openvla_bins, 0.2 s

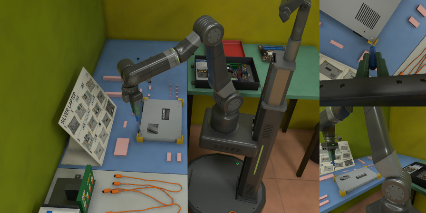R -110 24 1482, 12 80 58, 57 42 -71, 13. Base. Camera 1151, 0 -76 -65

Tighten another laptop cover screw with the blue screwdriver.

129 128 128 118 63 81 10 128 128 128
